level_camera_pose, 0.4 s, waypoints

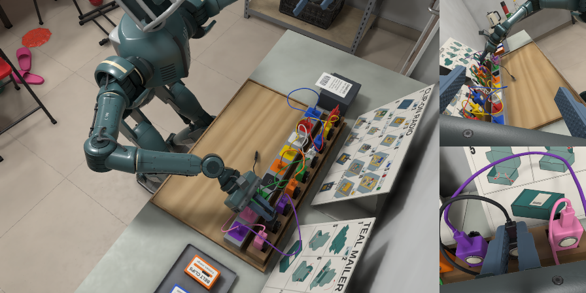R 139 965 411, 76 44 -48, -54 0 -84, 12. L 300 776 1056, -58 19 -79, -56 61 56, 110. Base. Camera 1081, 0 84 55, 100 0 0
R535741353576544452446500416012 L575694514442519421444561556110 B500500500

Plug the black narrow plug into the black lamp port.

R535742352574548453446500416000 L575694513442519421444561556110
